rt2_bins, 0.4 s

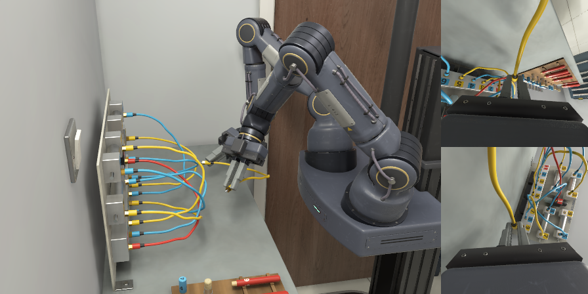R 428 -240 70, 82 50 -28, 8 38 92, 11. L 413 36 136, 48 49 -73, -67 74 6, 11. Base. Camera 617 1055 727, -15 -89 -42, -99 17 0

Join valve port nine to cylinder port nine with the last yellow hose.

0 138 127 135 162 122 162 255 141 123 125 125 126 113 242 128 128 128
